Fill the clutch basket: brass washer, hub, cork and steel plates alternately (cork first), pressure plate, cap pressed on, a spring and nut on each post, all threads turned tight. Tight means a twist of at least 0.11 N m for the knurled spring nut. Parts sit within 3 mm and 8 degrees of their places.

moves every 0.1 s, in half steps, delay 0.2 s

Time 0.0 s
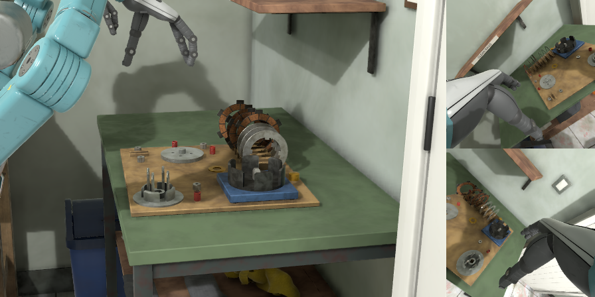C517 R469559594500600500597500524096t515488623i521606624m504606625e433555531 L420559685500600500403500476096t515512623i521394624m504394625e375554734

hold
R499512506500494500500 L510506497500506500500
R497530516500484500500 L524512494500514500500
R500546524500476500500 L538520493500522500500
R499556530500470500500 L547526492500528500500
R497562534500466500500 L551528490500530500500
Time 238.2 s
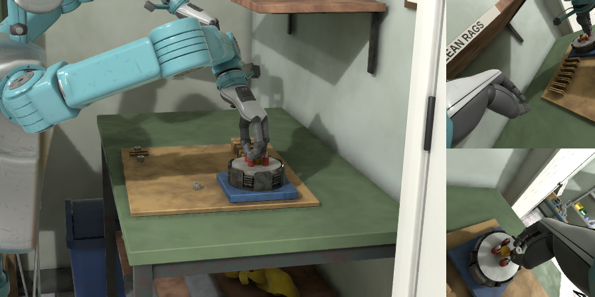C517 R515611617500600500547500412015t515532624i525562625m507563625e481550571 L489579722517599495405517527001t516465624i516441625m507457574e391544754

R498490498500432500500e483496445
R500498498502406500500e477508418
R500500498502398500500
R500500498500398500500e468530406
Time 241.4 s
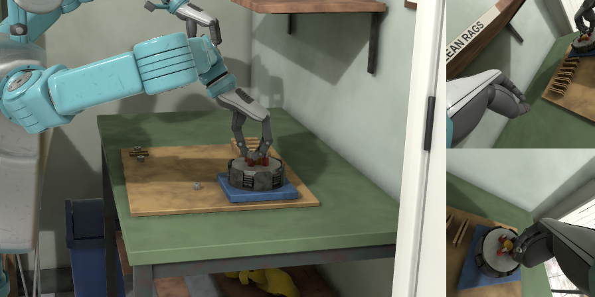C517 R514611617500600501592501460008t514536623i524558625m506560625e476553555 L489579722517599495405517527001t516465624i516441625m507457574e391544754

R502500500498562500500
R502500500498560498500t503518493e512496551
R500498500500544498500i498492497m500490495
R500498500500520500500t504519493m500489495
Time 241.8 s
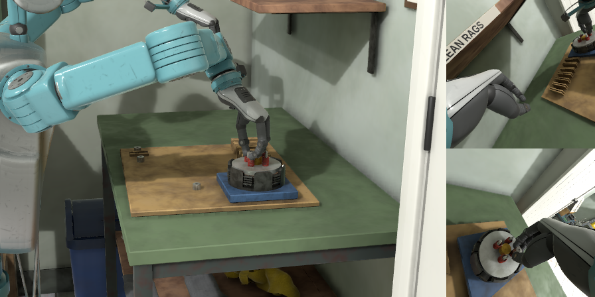C517 R514611617500600501564501423007t514536623i524557625m506559625e480551567 L489579722517599495405517527001t516465624i516441625m507457574e391543754

hold
hold
Rt503518493m500490495
Rt501509497i499496499m500495498
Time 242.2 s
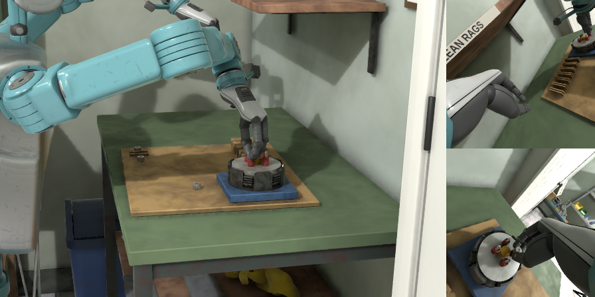C517 R515611617500600500547500412007t514536623i524557625m506559625e481551571 L489579722516599495405517527001t516465624i516441625m507457574e391544754

Rt500499500i500501500m499500500
Rm500501500
Rt500499500i500502500m500501500
Rt500499500m500501500
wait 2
Rm500500499
R500492500
R498480498e492482499
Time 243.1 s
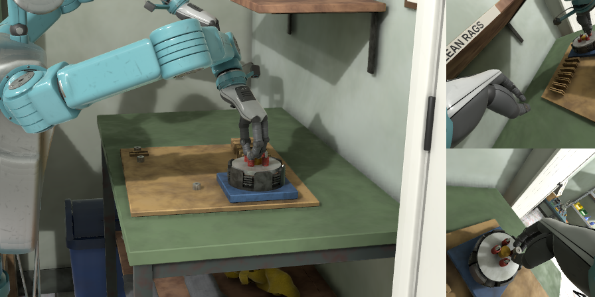C517 R514611617500600500548500412013t514533624i524560625m506562626e481551571 L489579722517599495405517527001t516465624i516441625m507457574e391544754

R498480498500474500500e482470481
R498490498500432500500e478482448
R498498498502406500500t501499500i500501500e479512419
R500500498502398500500t501498500i500502500
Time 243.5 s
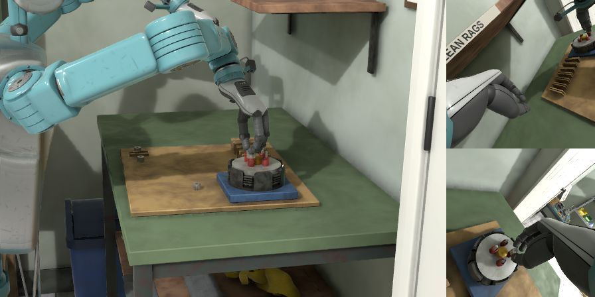C517 R514608617500600500560500420013t514533624i524560625m506562625e479547570 L489579722517599495405517527001t516465624i516441625m507457574e391544754

R500500498500398500500
R498500498500398500500m500501501
R500504500500424500500t500499501e473534436
R502512500500466500500
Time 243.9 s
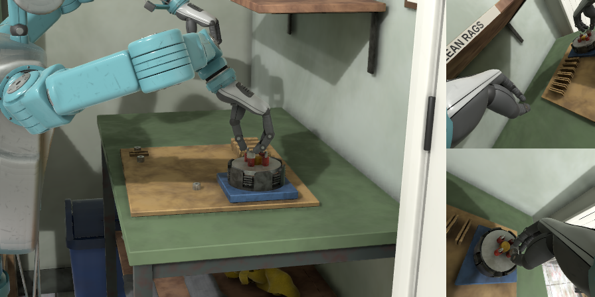C517 R514608616500600501598500483015t515532624i524562625m506562625e474552551 L489579722517599495405517527001t516465624i516441625m507457574e391544754

R500516502500492500500
R500516500
R500510498
R500504500
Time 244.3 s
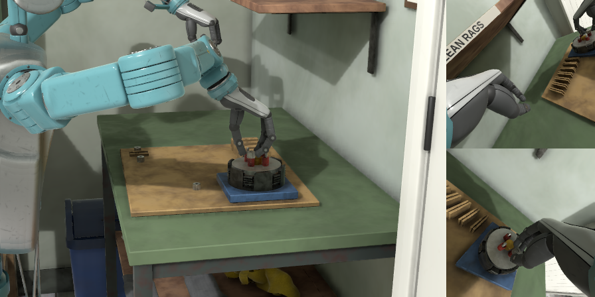C517 R514610617500600500600500508017t515531625i524562625m506563626e470557543 L489579722517599495405517527001t516465624i516441625m507457574e391544754

hold
hold
Rt500502500m500499500
Rt500506500i499496501m500494500
Rt500506500
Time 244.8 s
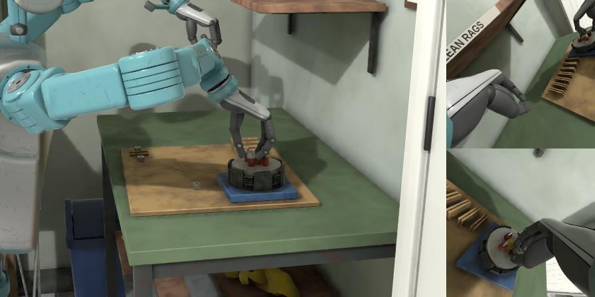C517 R514611616500600501600500508017t515531625i524562625m506563626e470558543 L489579722517599495405517527001t516465624i516441625m507457574e391544754

Rt500506500i500495500m500494500
Rt500503499i500498499m500498499
Rt501512496i499494498m500494497
Rt502520492i498491496m500490494
Rt503524490i498489496m499488494
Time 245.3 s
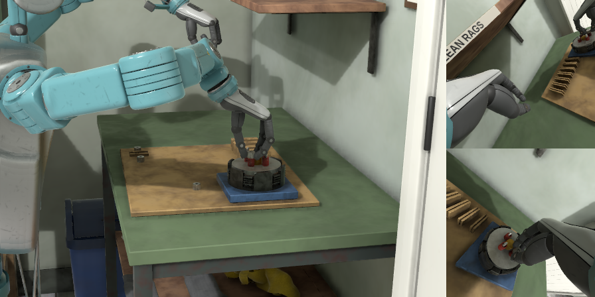C517 R514611616500600501600500507011t515534626i524559626m506560627e470558543 L489579722517599495405517527001t516465624i516441625m507457574e391544754

Rm499488494
Rt501516494i498494498m500491496
Ri498494498
R502498500500516500500
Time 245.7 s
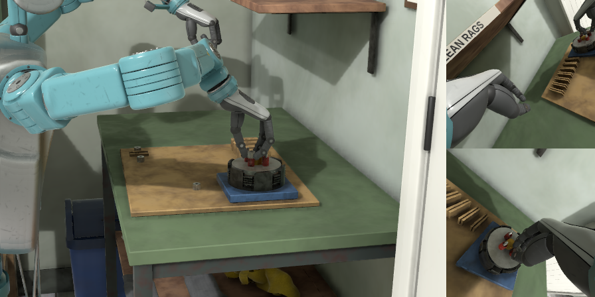C517 R514611616500600500600500508007t515536624i524557625m505559626e470558543 L489579722517599495405517527001t516465624i516441625m507457574e391544754

R500498500500540500500
R500500502500556500500e520468552
R500500502500562500500
R500498502500562500500t501517494i499493498
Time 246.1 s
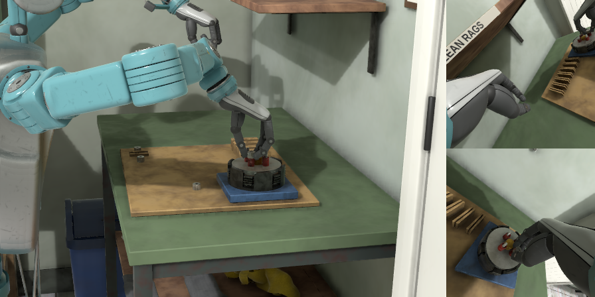C517 R514611616500600501600500499008t515536624i524558625m507559626e472556546 L489579722517599495405517527001t516465624i516441625m507457574e391544754

R502498502500562500500t501519493i498492497m499490495
R502498502500562500500t502521492i498491497m499489495
R500500502500562500500t502523491i498490496m499488494
R500500502500560500500e512490551
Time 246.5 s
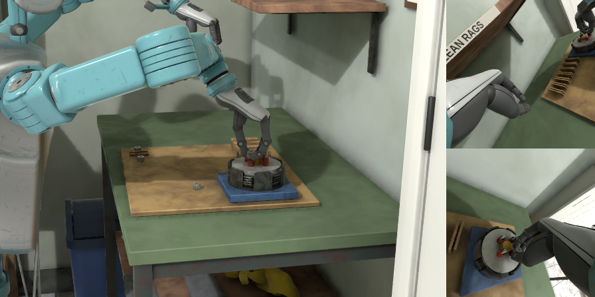C517 R514611617500600501586500450008t515536624i524558625m507559626e477551558 L489579722516599495405517527001t516465624i516441625m507457574e391544754

R502498500498560500500t502522491
R502498500498546500500
hold
hold
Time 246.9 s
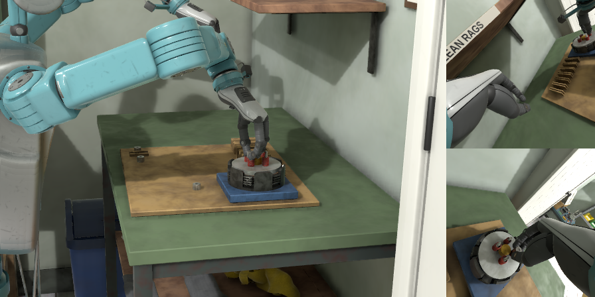C517 R514611617500600501555500417007t515536624i525557625m506559625e480550570 L489579722517599495405517527001t516465624i516441625m507457574e391544754

hold
R500498500500500500500t502521492i497492497m499489495
Rt501510497i499496499m500494498
Rt500499500i501500500m501500500
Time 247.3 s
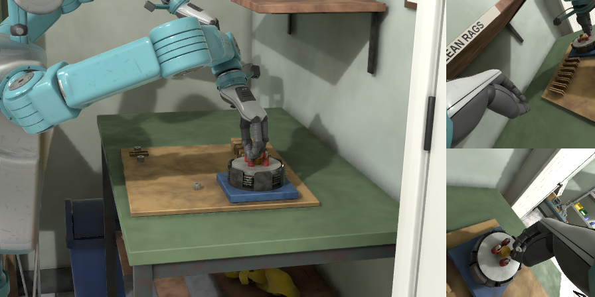C517 R515611617500600500548500412007t515536624i525557625m506559625e480550572 L489579722517599495405517527001t516465624i516441625m507457574e391544754

Ri501501500m500501500
Rt500499500i500501500m500502500
Rt500499500i499502500m500502500
Rt500498500i500503500m500503500
Rt500498499i500503499m500502499
hold
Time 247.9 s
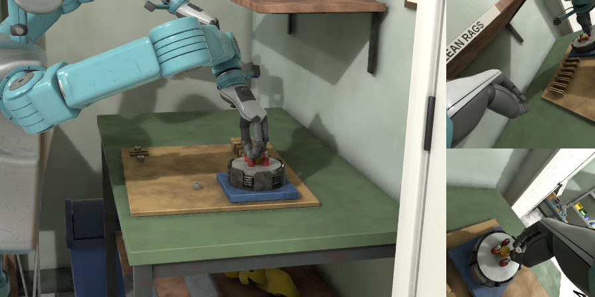C517 R515611617500600500547500412012t515533625i525559626m506562626e480550571 L489579722517599495405517527001t516465624i516441625m507457574e391544754

Rt500499500i499501500m500499500
Rm500499500
hold
hold
R500498500
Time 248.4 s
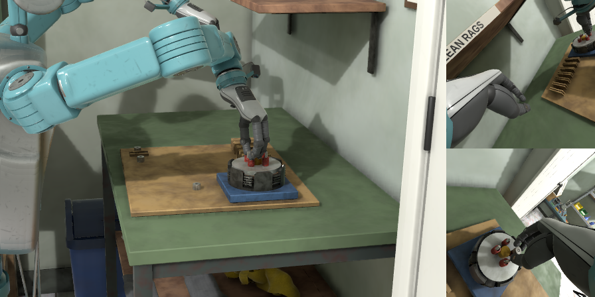C517 R515611617500600500548500412016t515531624i524562625m506563625e480550571 L489579722517599495405517527001t516465624i516441625m507457574e391544754

R500494500
R500490500
R498486498
R498488498
hold
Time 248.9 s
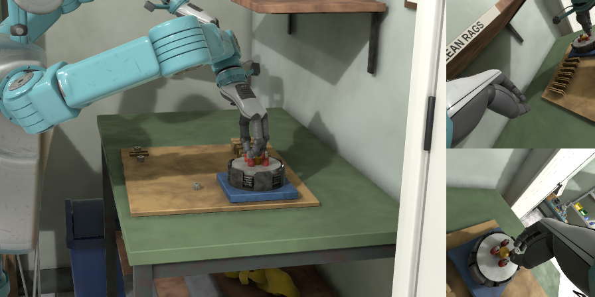C517 R514610617500600500548500412016t515531624i524562625m506563625e480550571 L489579722517599495405517527001t516465624i516441625m507457574e391544754

hold
Rt500501500
R500498500t500505500i500496500m500495500
R500496500500492500500
R500496500502454500500t500504500i500495500m500495500
R498498498502412500500t500504499i500498500m500498499e480504427
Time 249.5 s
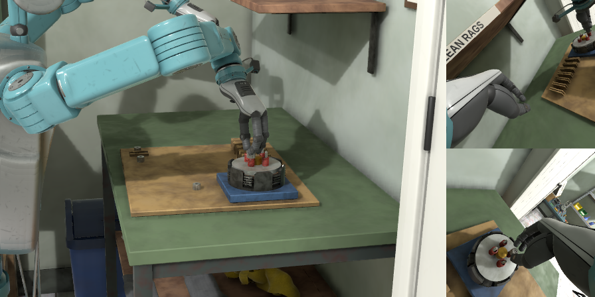C517 R514608617500600500548500412014t515533624i524562625m506562625e480549571 L489579722517599495405517527001t516465624i516441625m507457574e391544754

R498500498500392500500t501509497i499496499m500496498
R500500500500390500500t501514495i499494498m500494497e468526404
R500500500500390500500m500494498
R500500498500388500500t500505498i499497499m500497499
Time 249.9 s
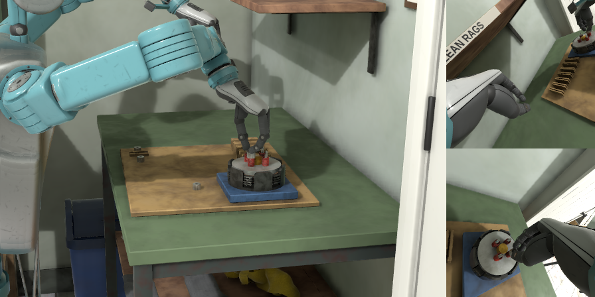C517 R514608616500600501586500449003t516539623i524557625m506557625e476550558 L489579722517598495405517527001t516465624i516441625m507457574e391544754

R500500496500390500500t499491503i500502501m500503502e457550417
R500500496502394502500
R502500498502398502500
R502502498500404500500t500497501
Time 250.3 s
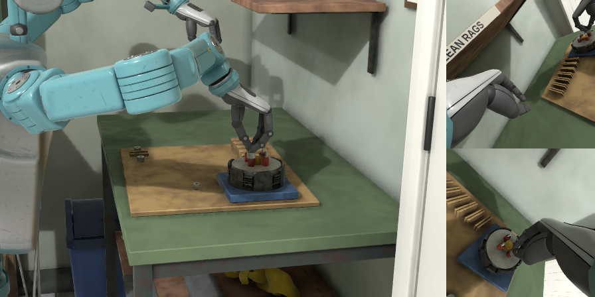C517 R514608616500600500596500529000t516544622i523555625m506554624e468560539 L489579722517599495405517527001t516465624i516441625m507457574e391544754

R502500500500406500500m500501500
R502500500500406500500
R502502500502414500500e524514524 Le502500500
R500512500502448500500
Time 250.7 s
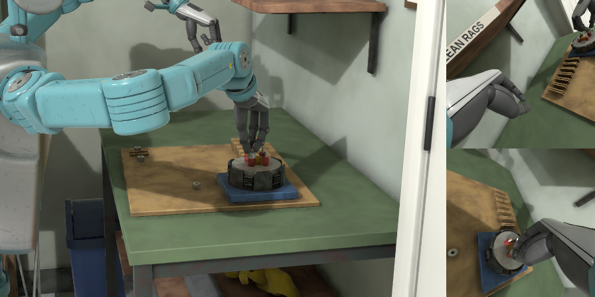C517 R514608616499600500552501585005t515537624i523556625m506556625e465566534 L489579722517599495405517527001t516465624i516441625m507457574e391544754

R500520500500490500500
R498518498498540500500
R498516496496576500500m500503503
R498516496498592502500
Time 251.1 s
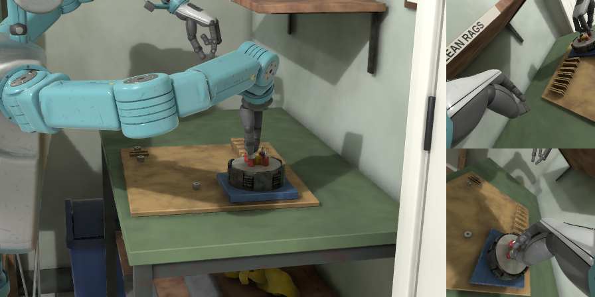C517 R514608616500600501517499599004t515536624i523556625m506555623e468568537 L489579722517599495405517527001t516465624i516441625m507457574e391544754

R498516498498594502500m501504504
R498516498498596502500m501505504
R498516500498602502500t501502500m501505504e523478530
R496516500500608502500m501506504e532464547
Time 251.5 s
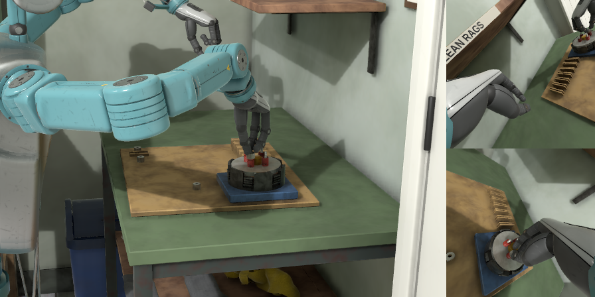C517 R514609616500600500570500571005t515536624i523556625m506554623e465568534 L489579722517599495405517527001t516465624i516441625m507457574e391544754

R496516500500612500500m500506505e542456573
R496518500498614500500e545454587
R498518500498614502500m500505504e544462599
R498518498500614502500t500499500e539474601
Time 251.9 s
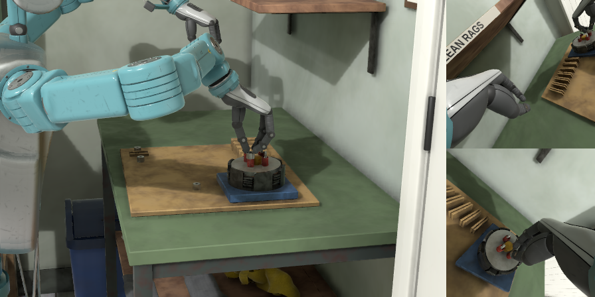C517 R514608616500600501600500502004t515538624i523556625m507556624e472560544 L489579722517599495405517527001t516465624i516441625m507457574e391544754

R496520500500614502500e526468600
R496520500498600502500m500504504e516468591
R496518500498558500500e506482552
Re503498518
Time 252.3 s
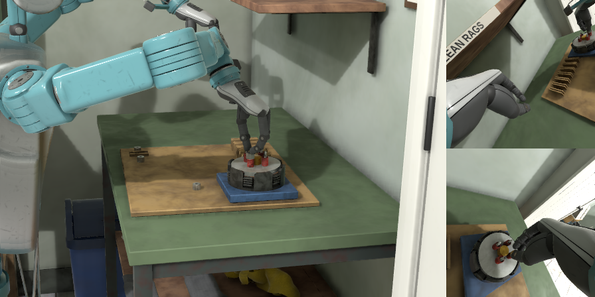C517 R515608617501600502568501427005t515537624i523556625m507558625e479552564 L489579722517599496405517527001t516465624i516441625m507457574e391544754

R496520498m500502503
Rm500501502
R496518500t500496500i500504500m499505502
R496508500t500494500i500506500m499508502
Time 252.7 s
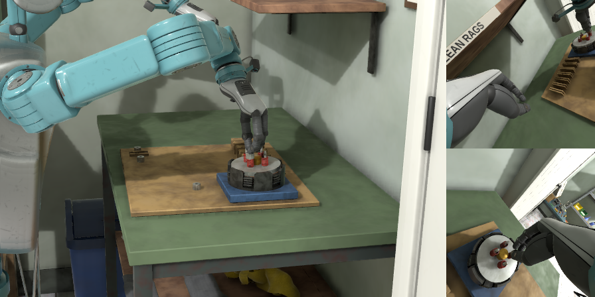C517 R515608617501600500548500412006t515537624i523556625m507559626e480549571 L489579722517599495405517527001t516465624i516441625m507457574e391544754

R498502500500488502500m499509502e493490491
R500500498500450500500
R500502496502416500500
R499502494502400500500m500505501e474516408
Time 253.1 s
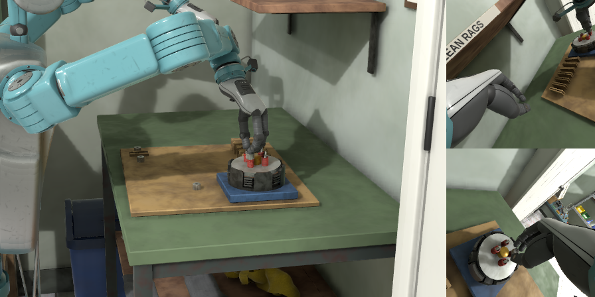C517 R514608617500600500555500417016t515532624i523562625m506563626e479548571 L489579722516599495405517527001t516465624i516441625m507457574e391544754

R500500496502396498500m500500499
R500498498500396498500m500496498e464534405
R500502498500410498500
R500508500500448500500m500497499
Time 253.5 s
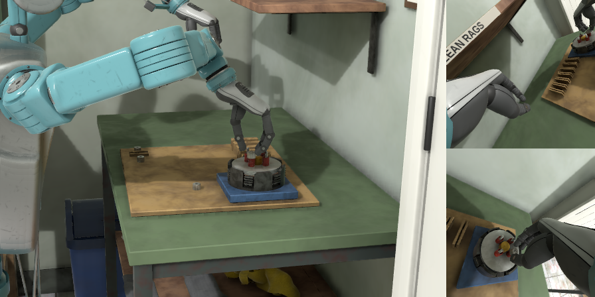C517 R514608616499600501597501475019t515531624i523562625m506567627e474551553 L489579722517599495405517527001t516465624i516441625m507457574e391544754

R502514500
R502516502500498500500
R500514500
hold
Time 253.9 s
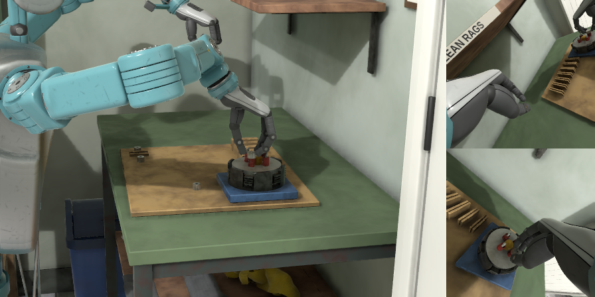C517 R514610616500600500600500508017t515531624i523562625m506563625e470557543 L489579722517599495405517527001t516465624i516441625m507457574e391544754

hold
Rt500501500i500499500m500499500
Rt500505500i500495500m500495500
hold
Rt500505500i500497500m500499500
Rt500502499m500498499
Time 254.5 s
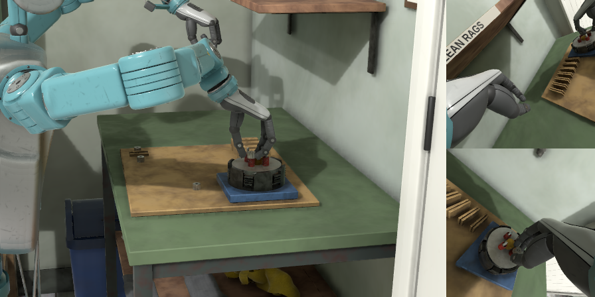C517 R514611616500600500600500508014t515532624i523561625m506562626e470558543 L489579722517599495405517527001t516465624i516441625m507457574e391544754

Rt501511496i499495498m500494497
Rt502518493i498490496m500490495
Rt502521492i498489496m500488495
hold
Ri498489496
hold
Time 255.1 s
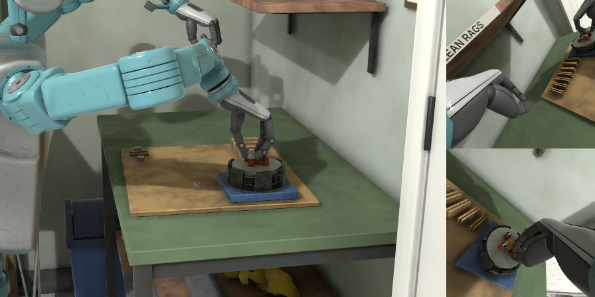C517 R514611616500600500600500508008t516536624i524559625m507559625e470558543 L489579722517599495405517527001t516465624i516441625m507457574e391544754

Rt501520492
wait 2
R500500502500518500500
R500500502500544500500e517476539
R500500502500558500500
R500500502500562500500
R500500502500562500500
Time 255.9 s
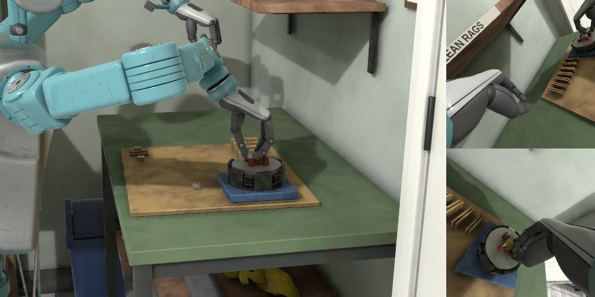C517 R514611616500600501600500492008t515536624i524558625m507559625e472556547 L489579722517599495405517527001t516465624i516441625m507457574e391544754

R500500502500562500500e519480561
R500500502500562500500t508520493i498492497m498487494
R500498500500562500500
R502500500500560500500t510520492e513490555
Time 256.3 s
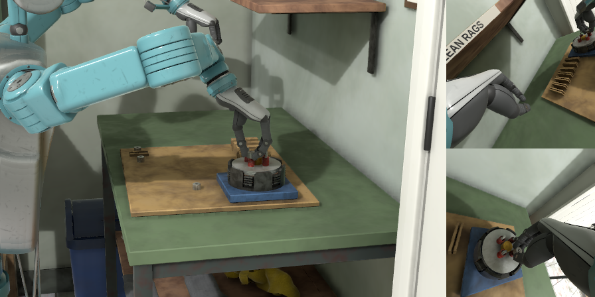C517 R514611617500600501586500449007t510537623i524556625m507561626e477551559 L489579722516599495405517527001t516465624i516441625m507457574e391544754

R502500500500560500500
R500498500500544500500
Rt511519493
hold
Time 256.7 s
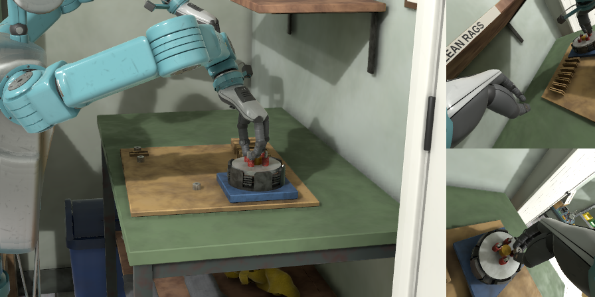C517 R515611617501600501555500416006t511537623i523556625m506560626e480549570 L489579722517599495405517527001t516465624i516441625m507457574e391544754

hold
Rt510518493i498493497m500489494
Rt504508498i499497499m500495498
Rt499500500i500501500m500500501
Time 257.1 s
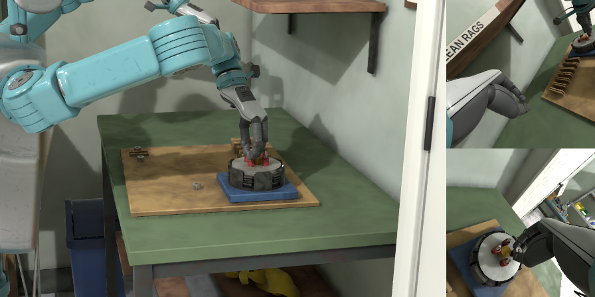C517 R515611617500600501548500412007t512537623i523557625m506560625e480549572 L489579722517599495405517527001t516465624i516441625m507457574e391544754

Rt500499500m500501500
Rt501498500i500502500m500501500
Rt501498500i500502500m500502499
Rt501498500i500502500
Ri500502500m500502500
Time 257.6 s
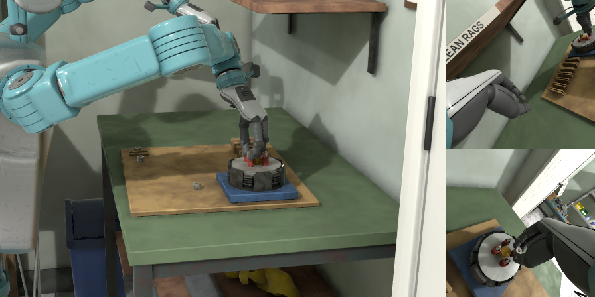C517 R515611617501600501548501412012t511534624i524559625m506563626e480549571 L489579722517599495405517527001t516465624i516441625m507457574e391544754

Rm499500500
Rm500499500
Rm500499500
R500492500
R498480498
R498480498500470500500i500499500
R498490498500428500500t500499500
